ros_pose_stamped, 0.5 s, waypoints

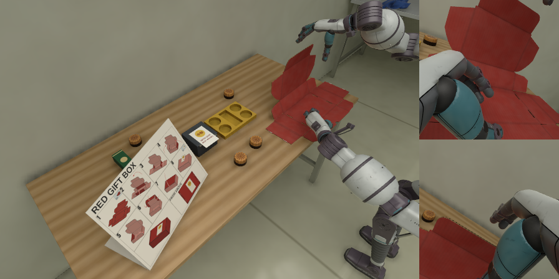R 695 2 1093, 29 0 -96, 96 2 29, 119, tips 21 -14 152, 30 130 153, 6 130 154. L 522 92 838, 14 -86 -49, -97 -3 -22, 50, tips 21 -23 154, 30 -93 155, 6 -94 155. Base. Camera 188 1099 1697, 52 -46 -72, -69 -72 -4
right_pose: {position: {x: 0.6953, y: 0.0023, z: 1.0931}, orientation: {x: 0.693, y: 0.706, z: 0.104, w: 0.104}}
right_gripper: {position: 0.1190}
right_thumb: {thumb_x: 0.0212, thumb_y: -0.0139, thumb_z: 0.1517}
right_index: {index_x: 0.0297, index_y: 0.1300, index_z: 0.1533}
right_middle: {middle_x: 0.0055, middle_y: 0.1304, middle_z: 0.1544}
left_pose: {position: {x: 0.5225, y: 0.0916, z: 0.8383}, orientation: {x: 0.580, y: -0.640, z: 0.423, w: 0.274}}
left_gripper: {position: 0.0505}
left_thumb: {thumb_x: 0.0214, thumb_y: -0.0227, thumb_z: 0.1536}
left_index: {index_x: 0.0303, index_y: -0.0934, index_z: 0.1547}
left_middle: {middle_x: 0.0059, middle_y: -0.0938, middle_z: 0.1550}
base: {forward: 0.0000, left: 0.0000, turn_left: 0.000}

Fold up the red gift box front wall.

right_pose: {position: {x: 0.6770, y: -0.0112, z: 1.1017}, orientation: {x: 0.698, y: 0.708, z: 0.075, w: 0.076}}
right_gripper: {position: 0.1120}
right_thumb: {thumb_x: 0.0212, thumb_y: -0.0071, thumb_z: 0.1535}
right_index: {index_x: 0.0297, index_y: 0.1250, index_z: 0.1543}
right_middle: {middle_x: 0.0056, middle_y: 0.1267, middle_z: 0.1544}
left_pose: {position: {x: 0.5374, y: 0.0939, z: 0.8393}, orientation: {x: 0.530, y: -0.721, z: 0.385, w: 0.229}}
left_gripper: {position: 0.0582}
left_thumb: {thumb_x: 0.0214, thumb_y: -0.0191, thumb_z: 0.1536}
left_index: {index_x: 0.0297, index_y: -0.0961, index_z: 0.1547}
left_middle: {middle_x: 0.0059, middle_y: -0.0963, middle_z: 0.1550}
